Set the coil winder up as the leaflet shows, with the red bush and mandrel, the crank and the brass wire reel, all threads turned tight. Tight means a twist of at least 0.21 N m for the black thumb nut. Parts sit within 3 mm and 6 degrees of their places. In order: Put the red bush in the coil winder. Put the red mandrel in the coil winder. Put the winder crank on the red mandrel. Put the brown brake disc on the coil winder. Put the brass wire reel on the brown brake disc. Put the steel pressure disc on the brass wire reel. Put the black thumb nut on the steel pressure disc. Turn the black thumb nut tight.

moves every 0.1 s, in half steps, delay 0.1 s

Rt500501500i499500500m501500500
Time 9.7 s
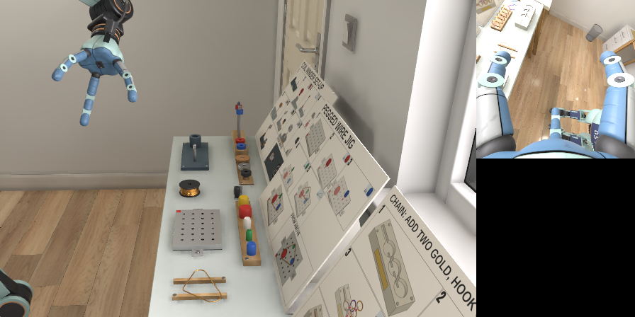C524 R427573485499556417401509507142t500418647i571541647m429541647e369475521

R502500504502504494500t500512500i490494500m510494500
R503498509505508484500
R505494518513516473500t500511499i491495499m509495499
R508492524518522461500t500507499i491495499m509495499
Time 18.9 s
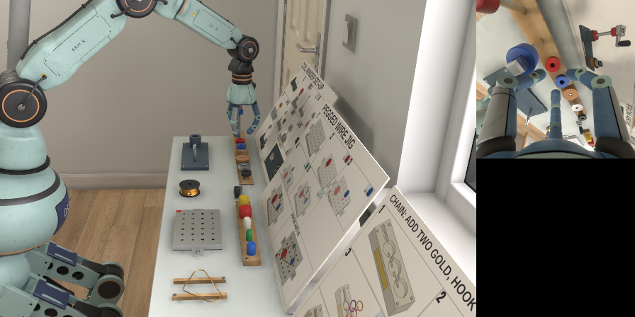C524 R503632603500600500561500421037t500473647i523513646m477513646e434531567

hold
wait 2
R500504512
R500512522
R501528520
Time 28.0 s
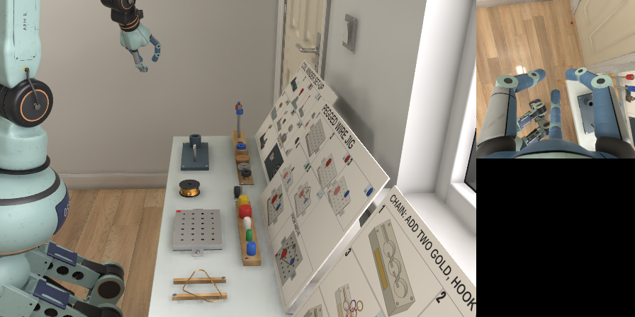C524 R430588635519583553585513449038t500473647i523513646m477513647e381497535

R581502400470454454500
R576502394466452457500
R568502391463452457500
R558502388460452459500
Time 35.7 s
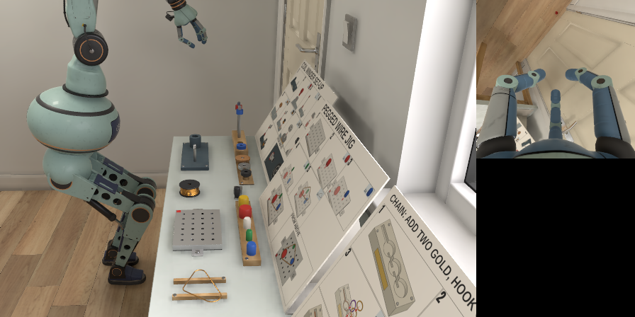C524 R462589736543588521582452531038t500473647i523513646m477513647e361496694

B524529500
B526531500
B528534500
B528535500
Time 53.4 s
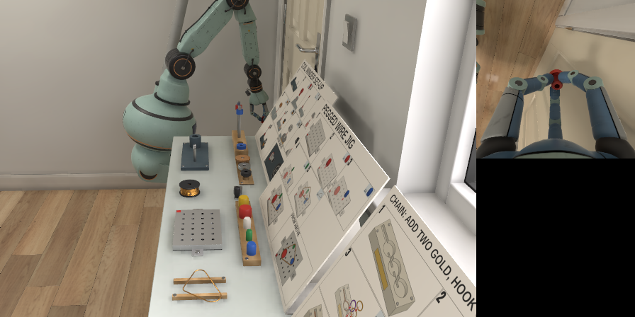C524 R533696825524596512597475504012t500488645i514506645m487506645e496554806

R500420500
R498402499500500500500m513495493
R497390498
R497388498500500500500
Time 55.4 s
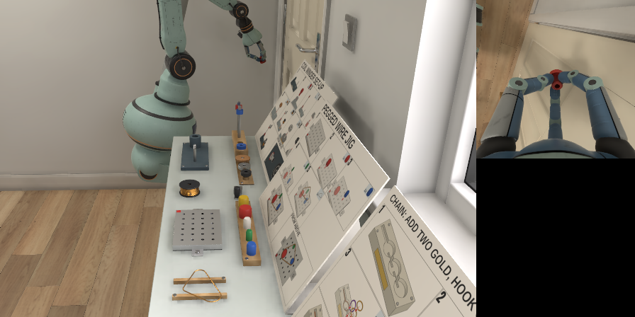C524 R528623823544588521589455501012t500488645i514506645m487507646e426532782

R497474501e496476500
R498458499e494464501
R500448500t501510494i485493491m512495494e492460502
R500448500e492458502
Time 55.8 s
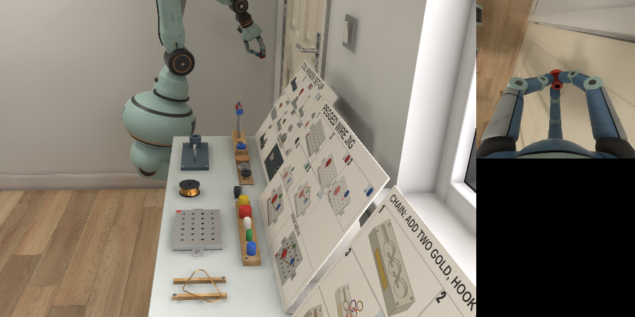C524 R527616823544588521589455501012t500488645i514506645m487507646e425528782

R500456500e496456502
R500460500e498456503
R500464500499500497500e500456504
R500464500t501510495e501454506
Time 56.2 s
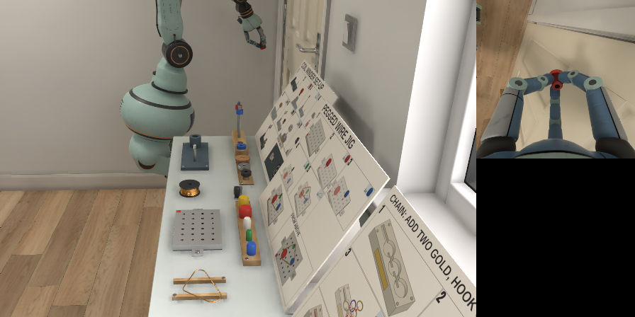C524 R527606823544587521589455501012t500488645i514506645m487507646e424519783

R500462500500500500500t501510495e503452507
R502460501t501510495e503452507
R502460501t501511494e503454507
R502460501t501511494e501456506
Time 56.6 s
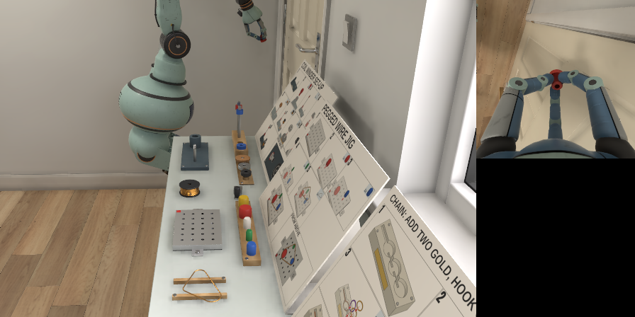C524 R527598823544587521589455501012t500488645i514506645m487507646e424508784

R500462500t501510494e502458504
R501468498t501510494e504458505
R501478498t501510495m511494495e508460505
Rt501510495i484493492
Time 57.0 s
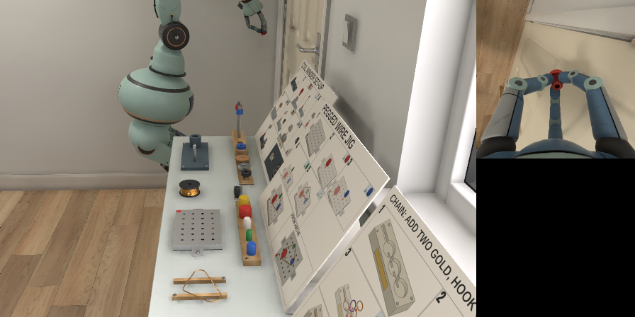C524 R527590823544587521589455501012t500488645i514506645m487507646e425499785

Rt501511495
Rt501511494i484493491
R500496500t501510494
Rt501510494i485492491
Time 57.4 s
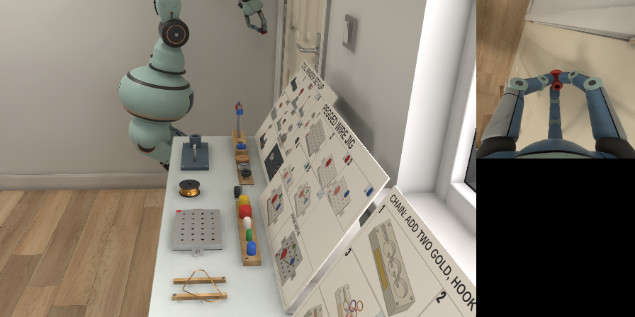C524 R527590823544587521589455501012t500488645i513507645m486506646e426496786

Rt501510494m513495494
Rt501510494 B499499500
Rt501510494 B498497500
Rt501510494 B497494500
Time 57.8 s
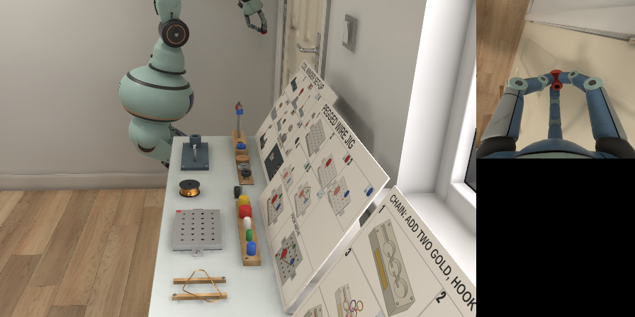C524 R527590823544587520589455501012t500488645i513506645m486506646e426496786

Rt501510495 B495492500
Rt501510495 B494490500
Rt501510495 B493488500
Rt501510495 B491486500
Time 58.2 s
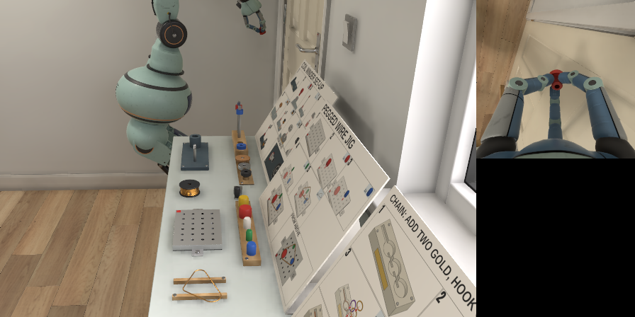C524 R525589819544587521589455501012t500488645i513506645m486506646e424496782

Rt501510494 B489483499
Rt501510494 B488481499
Rt501510494 B487479500
Rt501510495 B486477500
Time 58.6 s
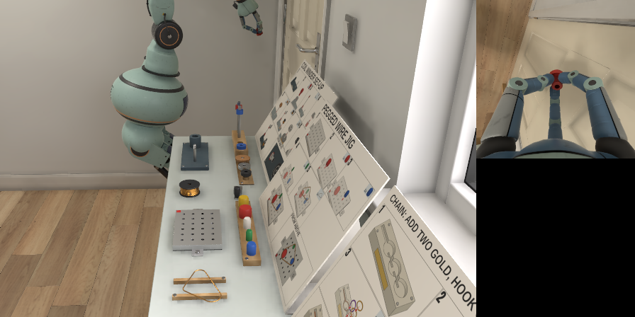C524 R521590811544587520589455501012t500489645i513506645m486506646e420496775

Rt501510495 B485475500
Rt501510495 B484473499
Rt501510495m512495494 B483472499
Rt501510495 B482470500
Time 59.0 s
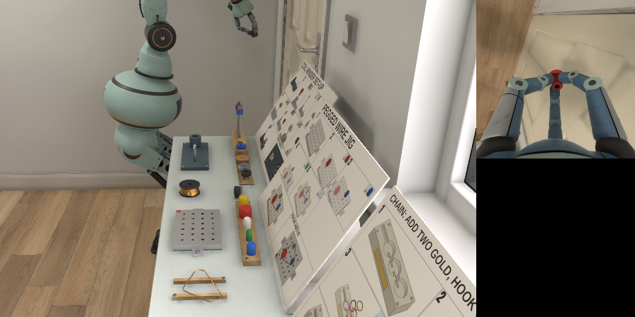C524 R515589799544587520589455501012t500489645i513506645m486506646e414496764

Rt501510494 B481468500
Rt501510494 B480467499
Rt501510494m513496494 B479466499
Rt501510495 B478465500
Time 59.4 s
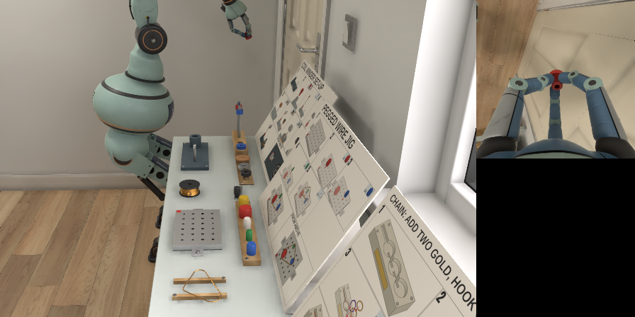C524 R508590785544587520589455501012t500489645i513506645m486506646e407496750

Rt501510495 B478464500
Rt501510495 B477462499
Rt501510495 B476461499
Rt501510495m512495494 B476460499
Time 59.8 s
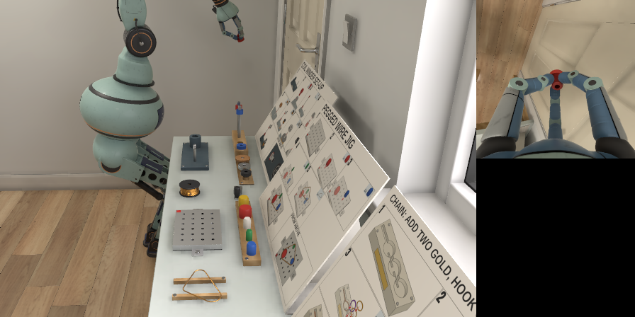C524 R499590768544587520589455500011t500489645i513506645m486507646e399496734

Rt501510495 B476460500
Rt501510495 B475460500
Rt501510494 B475460499
Rt501510494 B475459499
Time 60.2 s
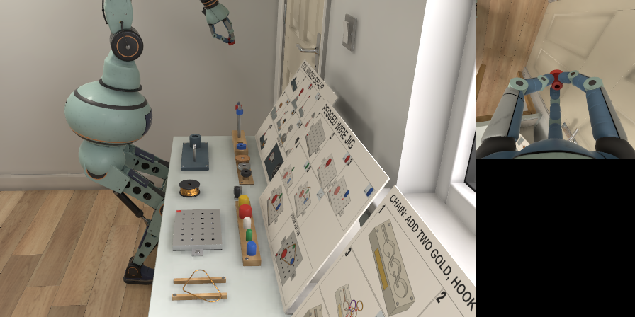C524 R490590750544587520589455500011t500489645i513506645m486507646e389496716

Rt501510494 B475459499
Rt501510495 B475460500
Rt501510495 B476460500
Rt501510495 B476460499
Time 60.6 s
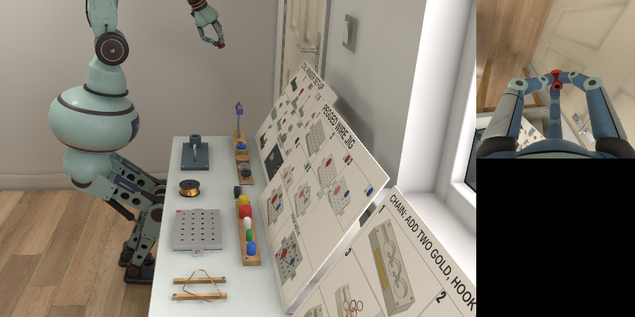C524 R480589732544587520589455500011t500489645i513506645m486507646e379496698

Rt501510495 B476461499
Rt501510495 B476461499
Rt501510494 B476461500
Rt501510494 B477463500
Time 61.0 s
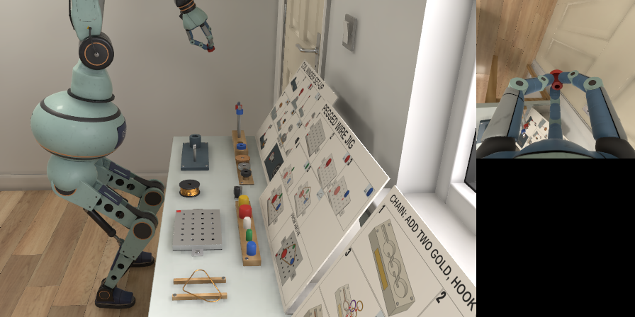C524 R471589714545587520589455500011t500489645i513506645m486507646e370496680

Rt501510494 B478464499
Rt501509495 B479465499
Rt501509495 B480467500
Rt501509495 B481468500
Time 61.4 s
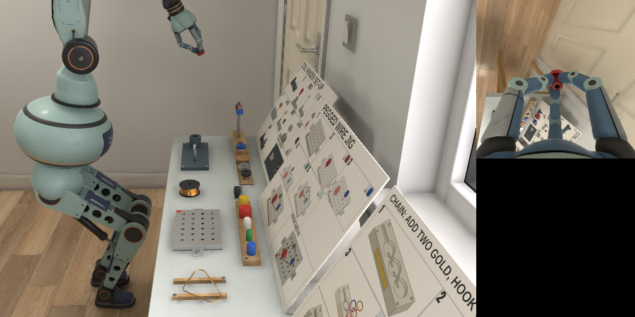C524 R463589697545587520589455500011t500489645i513506645m486507646e361496664

Rt501510495 B481470499
Rt501510495 B482471499
Rt501510495 B483472500
Rt501510495 B484474500
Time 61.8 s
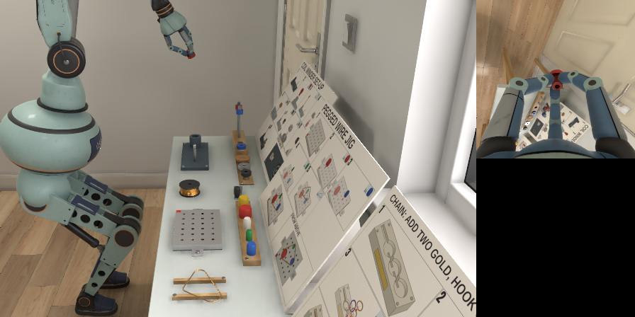C524 R455589684545587520589455500011t500489645i513506645m486507646e354496650

Rt501510495 B486476500
Rt501510495 B487479499
Rt502510495 B488481499
Rt502510495 B489482500
